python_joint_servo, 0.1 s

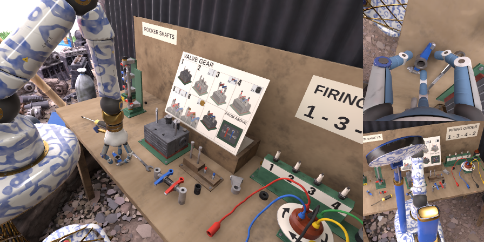R joints 9 39 4 139 -42 4 40, 351 -26 15, 0 0 -100, 100 -7 0, 52, tips 0 -34 147, 29 17 147, -29 17 147. Torso joints 587. Base. Camera 85 -620 609, 61 58 -54, 72 -69 7
arm.servo_j([0.160, 0.673, 0.072, 2.419, -0.727, 0.062, 0.690])
arm.gripper.move(0.052)
arm.move_thumb(0.000, -0.034, 0.147)
arm.move_index(0.029, 0.017, 0.147)
arm.move_middle(-0.029, 0.017, 0.147)
torso.move(0.587)
base.move(0.000, 0.000, 0.000)

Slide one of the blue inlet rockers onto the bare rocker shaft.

arm.gripper.move(0.047)
arm.move_thumb(0.000, -0.030, 0.147)
arm.move_index(0.026, 0.015, 0.147)
arm.move_middle(-0.026, 0.016, 0.147)
